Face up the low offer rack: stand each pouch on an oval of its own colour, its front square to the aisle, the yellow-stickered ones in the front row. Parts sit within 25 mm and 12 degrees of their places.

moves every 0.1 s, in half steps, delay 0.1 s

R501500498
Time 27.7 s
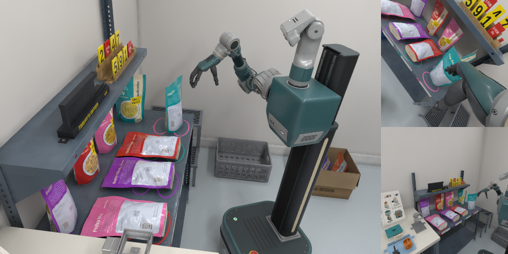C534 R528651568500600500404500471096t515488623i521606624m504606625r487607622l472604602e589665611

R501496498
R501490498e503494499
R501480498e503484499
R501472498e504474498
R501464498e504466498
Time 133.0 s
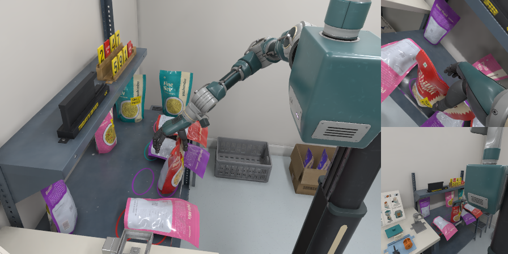C534 R494670465495600499402495481091t515494624i521599625m504599625r487600621l472599605e579593523

hold
R502490497
R502480497
R501468498
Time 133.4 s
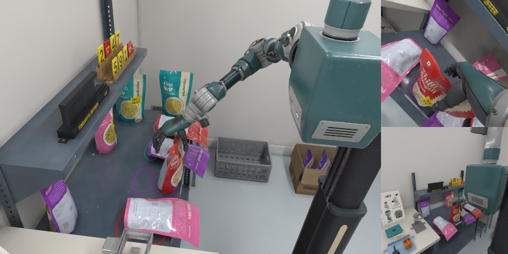C534 R494670465495600499402495481091t515494624i521599625m504599625r487600621l472600605e579593523

R501466498
R501476498
R502490497
hold
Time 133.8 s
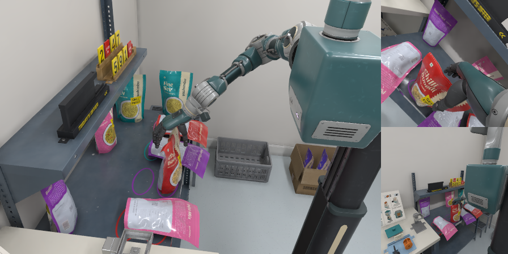C534 R494664465495600499402495481091t515494624i521599625m504599625r487600621l472600605e579590525

hold
hold
hold
hold
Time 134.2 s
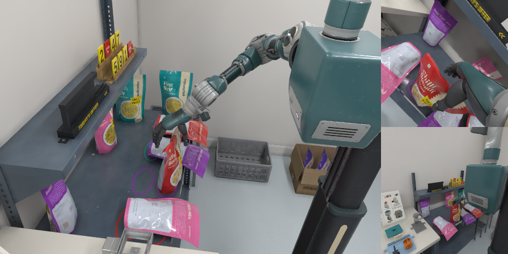C534 R494664465495600499402495481091t515494624i521599625m504599625r487600621l472600605e579590525

hold
hold
hold
hold
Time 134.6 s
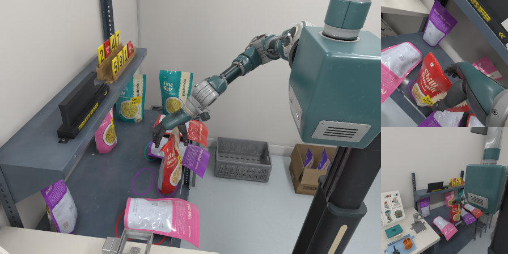C534 R494664465495600499402495481091t515494624i521599625m504599625r487600621l472600605e579590525

hold
hold
hold
hold
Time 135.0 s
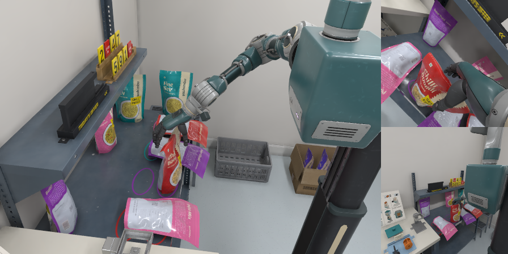C534 R494664465495600499402495481091t515494624i521599625m504599625r487600621l472600605e579590525

hold
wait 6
R501474498t500495499i500505499m500506500r500505500l500504498
R501446498t500494499i500506499m500507500r500506500l500505497
R499414497i500505499r500505500
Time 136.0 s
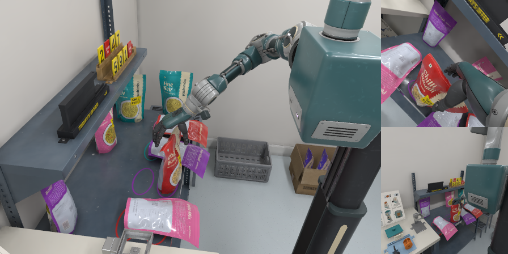C534 R494663465495600499402495481093t515493624i521601625m504601625r487601621l472601604e579590525

R500400496
R500404496m500501500
R502426497
R502458497
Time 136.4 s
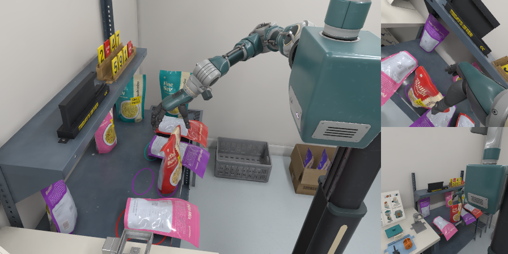C534 R494643465495600499402495481096t515488623i521606624m504606625r487606621l472603603e579581528

hold
hold
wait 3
R502500497
hold
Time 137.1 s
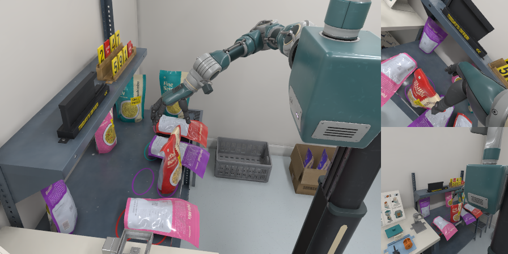C534 R494640465495600499402495480096t515488623i521606624m504606625r487606621l473603603e579578528

R502500497
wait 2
B500498500
B500495500
B500489500
B500483500
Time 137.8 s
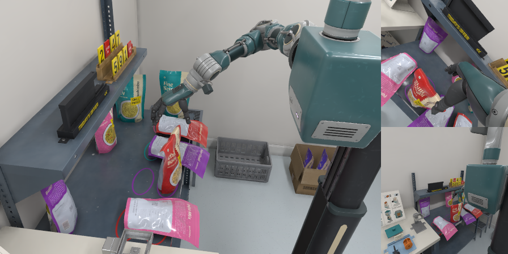C534 R494640465495600499402495480096t515488623i521606624m504606625r487606621l473603603e579579529

B500477500
B500472500
B500467500
B500462500
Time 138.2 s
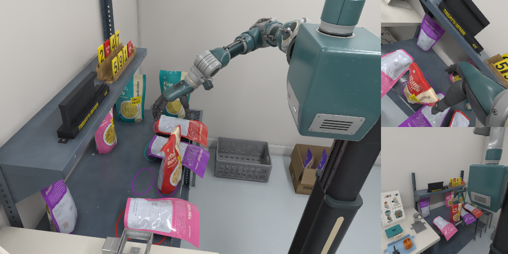C534 R495640474495600499402495481096t515488623i521606624m504606625r487606621l473603603e580578537

B500458500
B500455500
B500452500
B500449500
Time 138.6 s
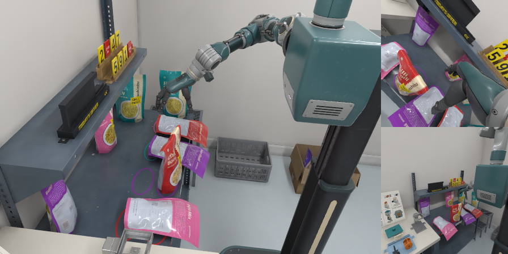C534 R496640490495600499402495481096t515488623i521606624m504606625r487606621l473603603e582578553

B500447500
B500446500
B500445501
B500445501
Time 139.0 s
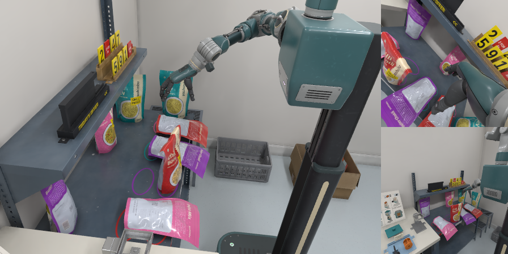C534 R498640511495600499402495481096t515488623i521606624m504606625r487606621l473603603e583578574

B500446500
B499448500
B499450500
B500452500
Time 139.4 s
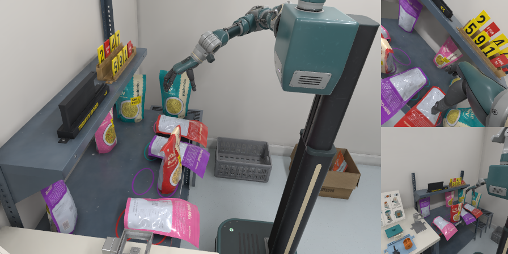C534 R500640533495600499402495480096t515488623i521606624m504606625r487606621l473603603e585579596

B500455500
B500459500
B500463500
B500468500
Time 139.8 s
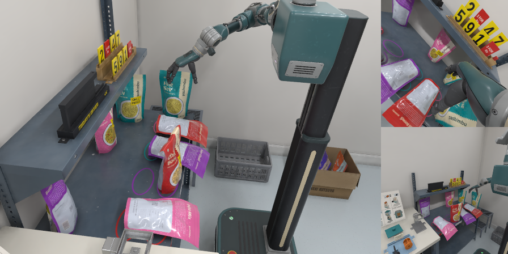C534 R502640551495600499402495480096t515488623i521606624m504606625r487606621l473603603e587579614

B500473500
B500479500
B500484500
B500490500
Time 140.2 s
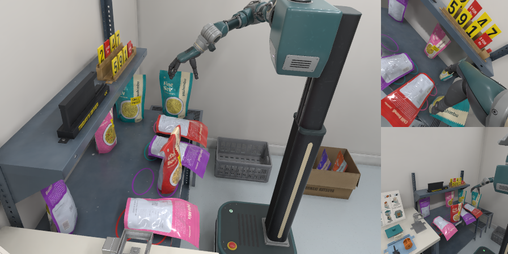C534 R503640562495600499402495480096t515488623i521606624m504606625r487606621l473603603e588579625

hold
hold
hold
hold
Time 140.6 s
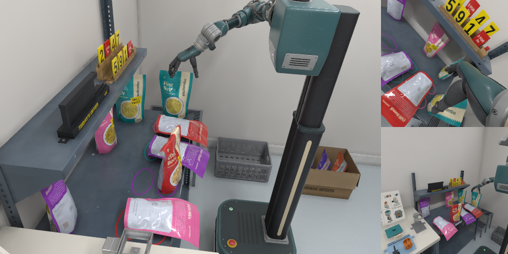C534 R503640565495600499402495480096t515488623i521606624m504606625r487606621l473603603e588579628

hold
hold
hold
hold
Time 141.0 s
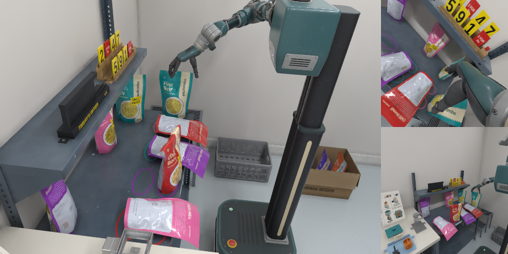C534 R503640565495600499402495480096t515488623i521606624m504606625r487606621l473603603e588579628

R502508473499504502500
R501520444501510503500
R503536408500518504500
R501546383500524507500
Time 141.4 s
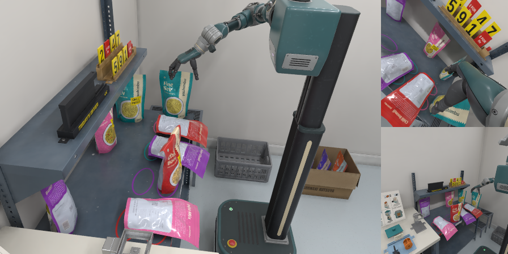C534 R503642560494600499402494483096t515488623i521606624m504606625r487606621l473603603e586584626

R503554366500526507500
R504556359502528508500
R505558358502528508500e450636364
R509558360501528510500e461614357
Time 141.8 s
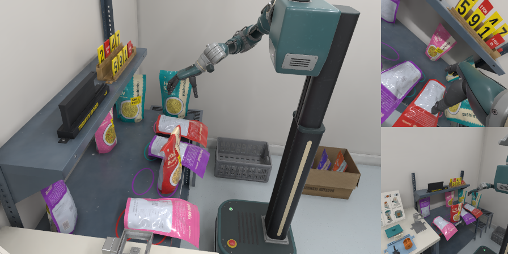C534 R502651536489599500401489501096t515488623i521606624m504606625r487606621l473603603e574614608

R519560369502524515500e485592364
R538566385505520522500e514574382
R566576411509514531500e544554417
R591584436510508541500e566538446
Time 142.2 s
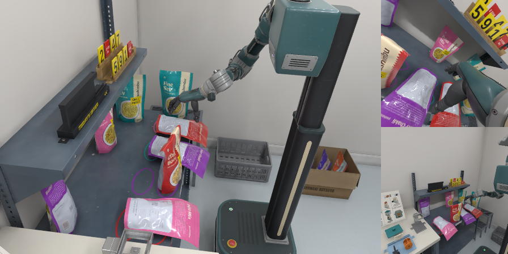C534 R505663510479598504404479518096t515488623i521606624m504606625r487606621l473603603e570634581

R609590456511502547500e578528465
R610592466512498550500e573524465
R593596475511498547500e558522456
R571598480509498543500e541520445
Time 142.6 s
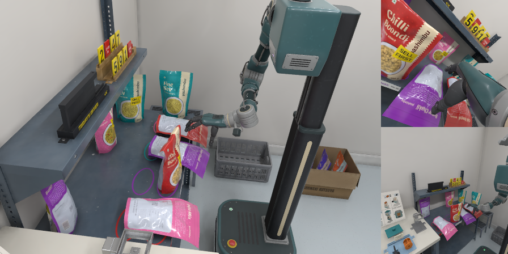C534 R524680500452587512416450519096t515488623i521606624m504606625r487606621l473603603e584641571

R545600488508498537500e525518436
R529602494508498533500e515516425
R516596500507500528500
R512588500505500522500
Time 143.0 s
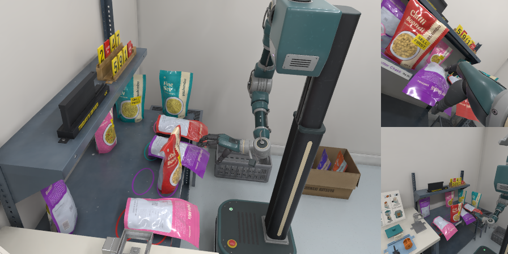C534 R533699497429569516433427515096t515488623i521606624m504606625r487606621l473603603e590644558

R509572501506500518500
R509558501506500513500
R506536501505502508500
R503516502501502503500
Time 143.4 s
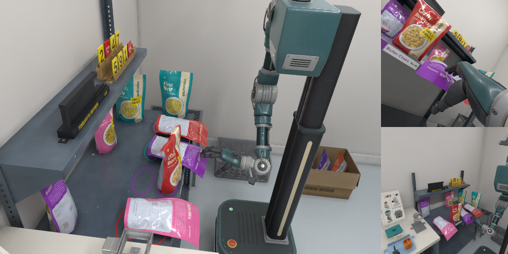C534 R534713496420557518444418512096t515488623i521606624m504606625r487606621l473603603e592645540

R500504500
hold
hold
hold
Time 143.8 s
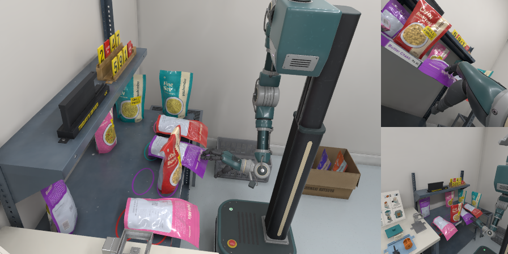C534 R535715496419556518446417513096t515488623i521606624m504606625r487606621l473603603e592645535

hold
R499502502
hold
hold
hold
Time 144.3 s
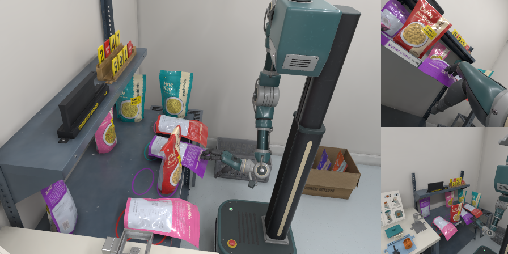C534 R534716497419556518446417513096t515488623i521606624m504606625r487606621l473603603e592645535

R493496500
R482492503502500501500
R469488509
R462484512502502501500
R458482514
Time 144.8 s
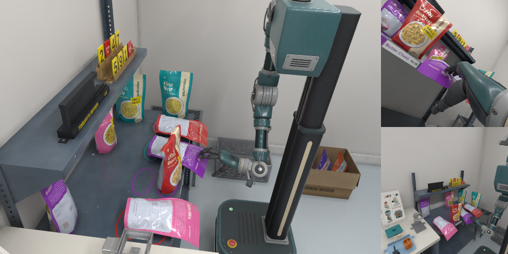C534 R531714497419555519446417512096t515488623i521606624m504606625r487606621l473603603e590645538

R458482512501502503500
R464486509
R475490506
R488494504
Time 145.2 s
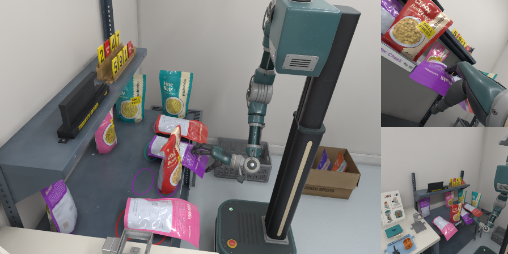C534 R523711500419555520447416513096t515488623i521606624m504606625r487606621l473603603e586645543

hold
hold
hold
Rt500510501m500490500r500493501l500492504
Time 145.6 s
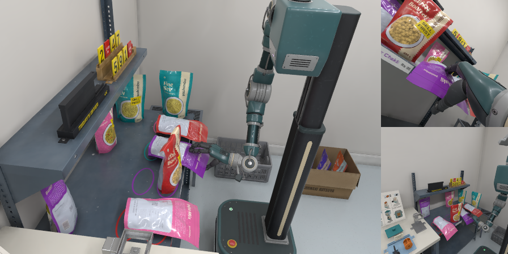C534 R522710501419554520447416513096t515488623i521606624m504606625r487606621l473603603e585645544

Rt499517502i501493502m500483501r500483503l497492504
Rt499531502i501483504m499484500r498483502
Rt499536500i503483504m499488502r499483501
Rt502536496i502483503m499489502r500484500
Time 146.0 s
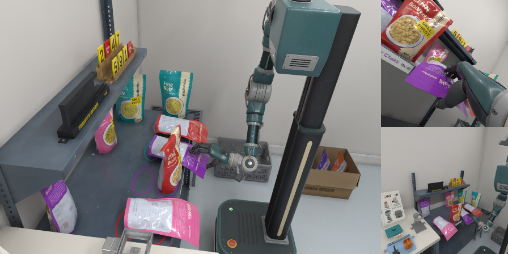C534 R522710501419554520447416513075t514506625i522599626m504592626r487592624l471593608e585645544

Rt504533492i500483501m500490501r501484499
Rt505528491i499483500m500488500r501485498
Ri499483500m500487500r501489498
Ri499484499m500487499
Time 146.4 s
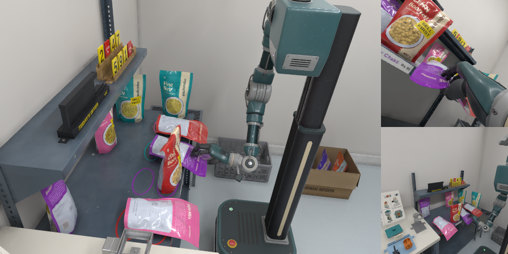C534 R522710501418554520447416513020t517547620i523582629m503582628r487572623l470592608e585645544

Ri498483498m501487498
Ri498483498m501486498
Ri499485498m501487498
Ri499485497m500488497
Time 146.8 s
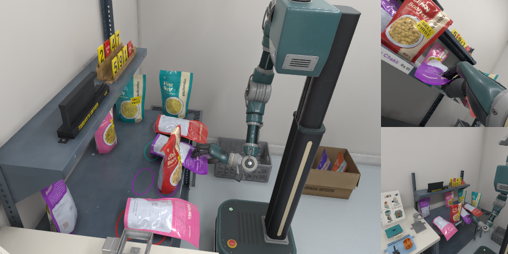C534 R521710501418554520447416512005t518553618i522573629m504572628r487566622l470592608e585645544

R501498498i499484497
R498486499499500494500
R493472500496498491500
R487452502497500486500i499486497
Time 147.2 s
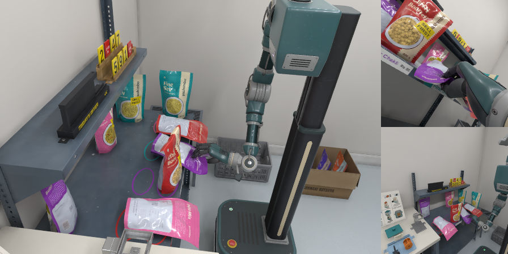C534 R521709501419555520447416513001t518551619i522568628m504566627r488565622l470592608e585645546

R482434503496500483500e483490577
R475420503495500481500
R466416505493500477500
R455412508492502471500
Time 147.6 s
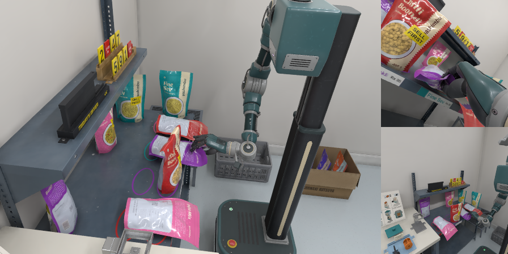C534 R518698502426565518437424515000t517550619i523565628m504563626r488565622l470593608e583643561

R448412508492502467500
R440410510491500464500e464478548
R434412511490500463500e453476539
R428418514490500463500e446476528
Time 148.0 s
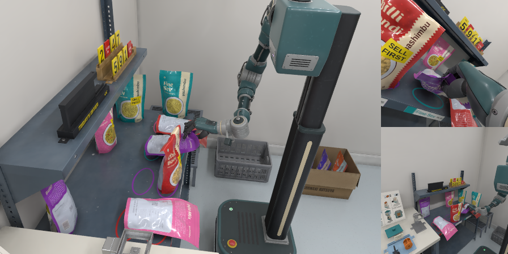C534 R509681504443581514421441519000t516550619i523564628m504562626r488565622l470593608e578640572

R425428515490500463500e444478515
R420434516490500463500e436476508
R419440518490500463500e432474500
R417448517491500464500e429470497
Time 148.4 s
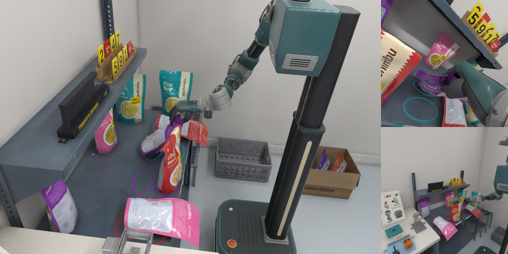C534 R495667508466594508409465522000t517549620i522564628m504562626r488565622l470593608e567635576

R421458517491498464500
R424468517491496464500
R432474515492494467500
R447480510492494474500l500501500
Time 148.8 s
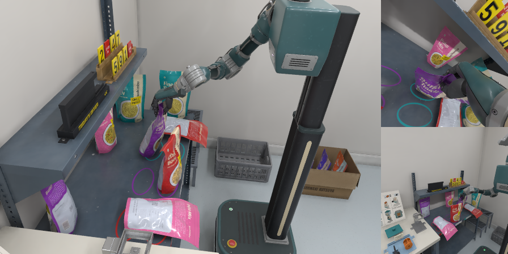C534 R479659511491600502403491521000t517549620i522564628m504562626r488565622l470593608e553629575

R464484509494496482500
R483490504
R496494500499500497500l500498500
hold
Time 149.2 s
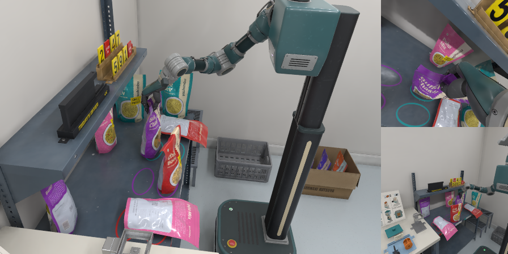C534 R472657513506600499402506518000t518549620i522564628m504562626r488565622l470594608e546625574

Rl501496501
Rl502493501
hold
Rl501495500
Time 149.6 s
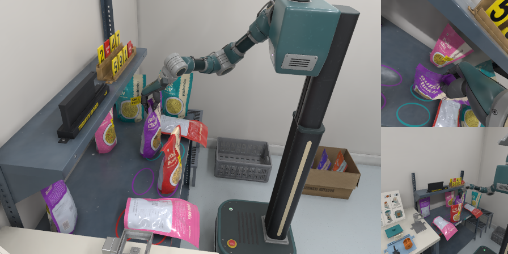C534 R472657513506600499402506518000t519549620i522564628m504562626r488565622l471588609e546625573

hold
hold
hold
hold
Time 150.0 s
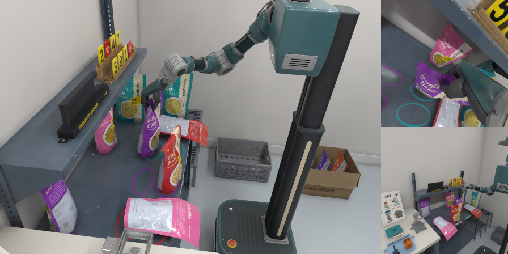C534 R472657513506600499402506518000t519549620i522564628m504562626r488565622l472583609e546625573

hold
hold
hold
hold
